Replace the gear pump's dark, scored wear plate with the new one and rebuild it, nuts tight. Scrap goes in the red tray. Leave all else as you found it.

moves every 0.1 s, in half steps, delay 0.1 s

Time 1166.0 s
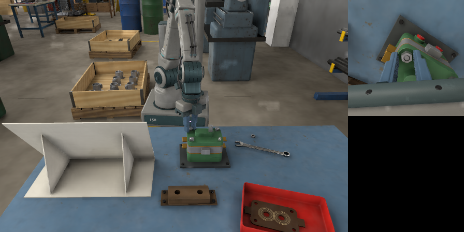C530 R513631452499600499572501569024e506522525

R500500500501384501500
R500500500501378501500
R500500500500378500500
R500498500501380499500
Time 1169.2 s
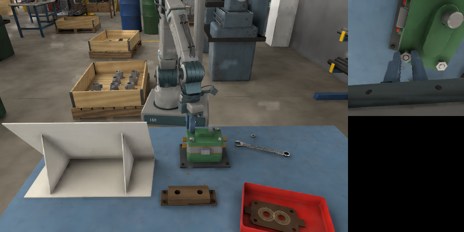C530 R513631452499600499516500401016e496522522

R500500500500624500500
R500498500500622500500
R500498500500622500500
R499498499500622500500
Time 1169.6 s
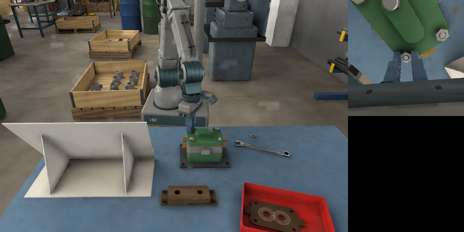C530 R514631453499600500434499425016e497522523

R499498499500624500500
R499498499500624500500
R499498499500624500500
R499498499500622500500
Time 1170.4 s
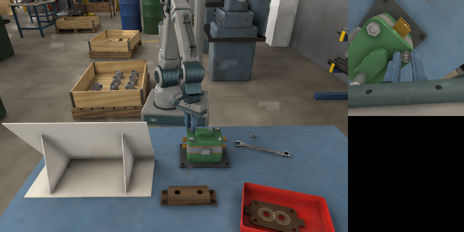C530 R514631453499600500440499580016e501522523

R496498499497624500500
R496498499497622500500e517500508
R496498499500622500500
R497498500500624500500
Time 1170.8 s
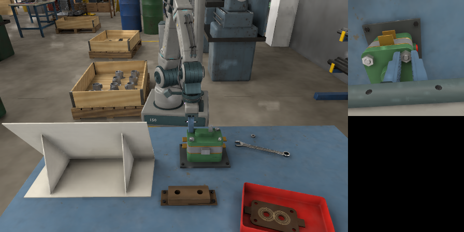C530 R514631452500600500534500594016e505522524

R497498500500624500500
R497498500499614501500
R496498502500574500500
R497498500500530500500
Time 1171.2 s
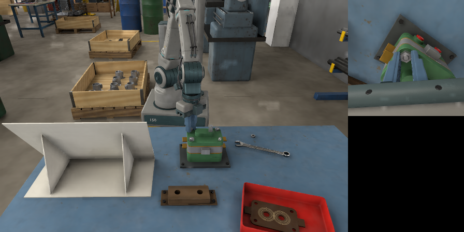C530 R514631452500600499584501554016e507522525

hold
hold
R497498500501502501510
hold
hold
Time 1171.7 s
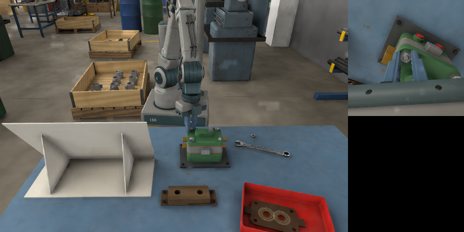C530 R513631452499600500585501553026e507522525

hold
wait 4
R500502503
hold
R500500500
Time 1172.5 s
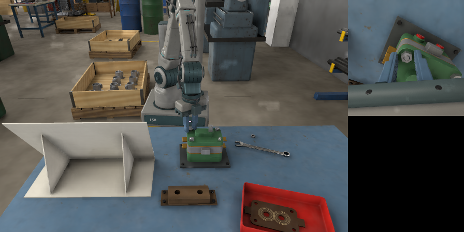C530 R513631453499600500585501553026e507522525

hold
hold
R501480501500498500500
R507462504500492500500
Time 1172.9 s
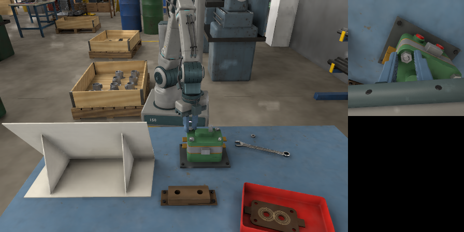C530 R514631453499600500585501553026e507522525

R532460513499468499500
R558472520500442500500
R582488528500418500500
R595502532500402500500
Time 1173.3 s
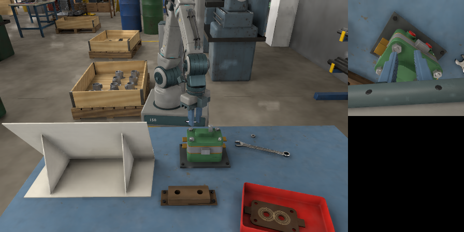C530 R522624455499600500566501575026e505521530

R601516534500396500500
R601522534501396501500
R599526533501396501500
R598528535501398499500
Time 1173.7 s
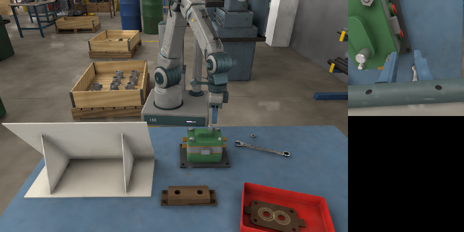C530 R545628463498600500488500599026e511522528

R597532533501400499500
R597536533501400499500
R597538533501400499500
R595540532501402499500
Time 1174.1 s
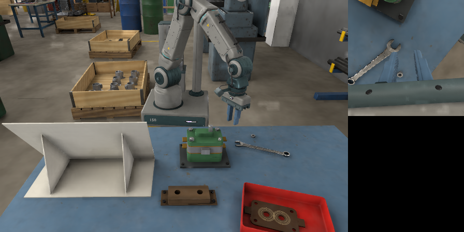C530 R566635469499600500425499566026e519526524

R592542532500404500500
R586546530500410500500
R566544525501430499500
R543538515501454499500
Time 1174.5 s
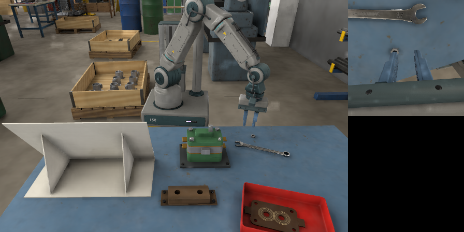C530 R582643475498600500401498514026e529532517

R520522507499476499500
hold
hold
hold
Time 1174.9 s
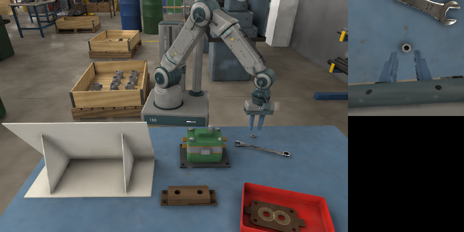C530 R586647476499600499400499499026e531533516

hold
hold
R499500499
hold
R499500499
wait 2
R500514500
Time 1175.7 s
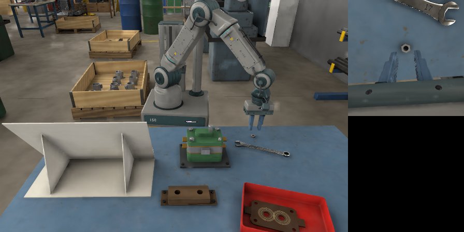C530 R586647476499600499400499499026e531533516

R499530499
R499540499
R500536500
R499528501
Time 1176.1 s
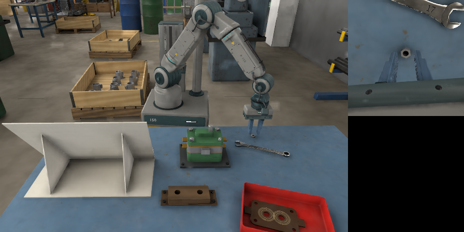C530 R586655476499600499400499499026e534536514

R499522501
hold
R500504500
hold
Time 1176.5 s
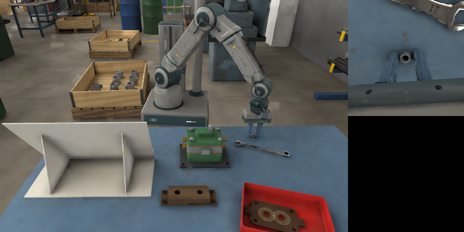C530 R586657476499600499400499499026e535537513

R500500500500500500474
hold
hold
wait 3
R490476499501488499500
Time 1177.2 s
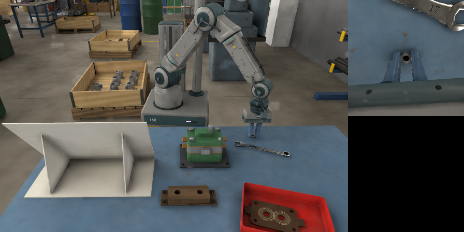C530 R586657476499600499400499499016e535537513

R477450496501472499500
R453434490500440500500
R434436484501410501500
R424442477501394501500
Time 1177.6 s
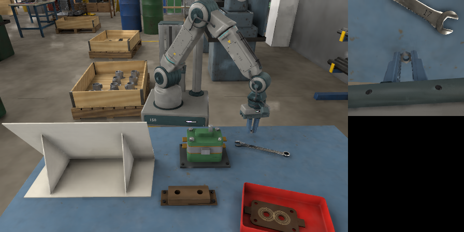C530 R579647475499600499405499468016e523531515

R423446471501390501500
R428452470500388500500
R433456464500388500500e448482510
R436460458500388500500e456488506
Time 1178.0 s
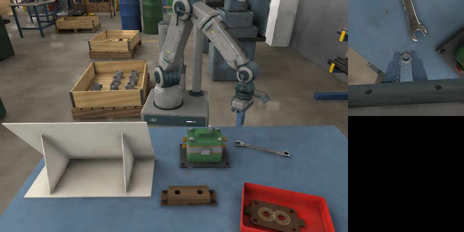C530 R562635468499600499465499406016e509525516

R441462452501388501500
R446464449501388501500
R450466444500388500500
R454468440499388499500
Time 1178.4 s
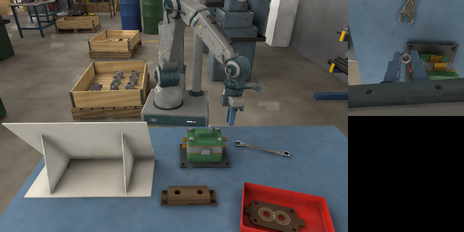C530 R552628459499600500534500406016e501525515

R458472433500388500500
R462476428500388500500
R466480427500392500500
R473490435500408500500
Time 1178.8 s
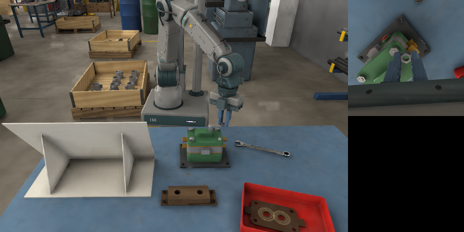C530 R543623445499600500591501459016e495527508

R482502449500430500500
R493506472500460500500
R498502490499484499500
hold
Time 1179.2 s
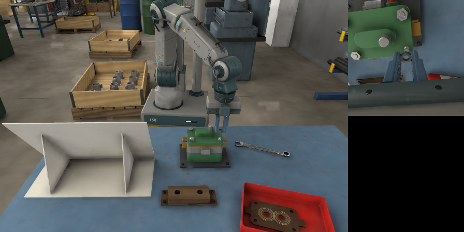C530 R539622436499600500600501500016e492531502

hold
R500516500
R500532500
R500538500
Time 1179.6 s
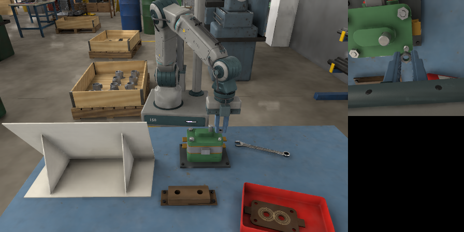C530 R539624436499600499600501500016e492531501

R500530500
R499516501
R500506500
hold
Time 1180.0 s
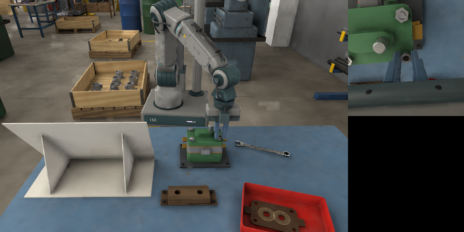C530 R540629436499600499600501500016e492532499

hold
R500504500501548501500
R499504499500594500500
R499504499500616500500
R499504499500618500500
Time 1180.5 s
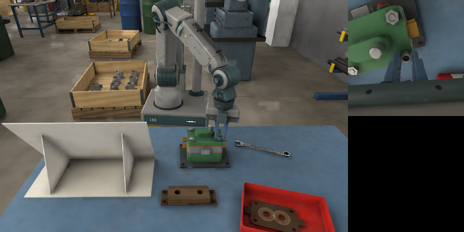C530 R540629436499600499587500450016e496531501

R499504499500618500500
R499504499500618500500
R499504499500618500500
R499504499500618500500
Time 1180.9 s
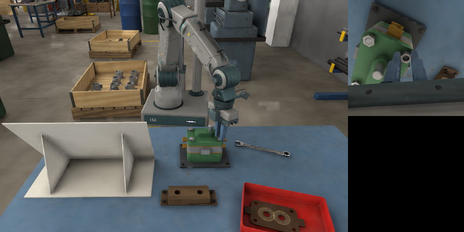C530 R540629436499600499521499402016e501530504

R497504497500618500500
R496504499501618501500
R496504499501618501500
R496504499500618500500
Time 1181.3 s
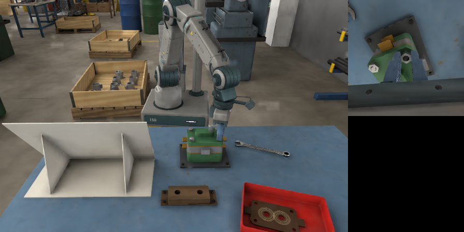C530 R540629436499600500450500413016e505530506

R496504499499618501500
R496504499500618500500
R497504500500618500500
R497504500501618501500
